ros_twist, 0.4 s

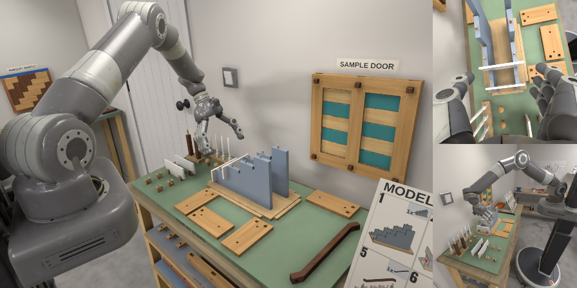R 589 330 201, 11 -49 -86, -99 -1 -12, 126, tips 0 -78 176, 30 71 178, 0 72 178, -30 71 178. Base. Camera 93 -557 647, 43 81 -41, 86 -50 -11

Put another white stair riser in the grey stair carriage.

twist: {linear: {x: -0.047, y: 0.062, z: -0.019}, angular: {x: 0.27, y: -0.44, z: -0.81}}
gripper: {position: 0.097}
thumb: {thumb_x: 0.000, thumb_y: 0.023, thumb_z: -0.003}
index: {index_x: 0.000, index_y: -0.038, index_z: -0.001}
middle: {middle_x: 0.000, middle_y: -0.037, middle_z: -0.001}
ring: {ring_x: 0.000, ring_y: -0.041, ring_z: -0.001}
cmd_vel: {linear: {x: 0.000, y: 0.000}, angular: {z: 0.000}}
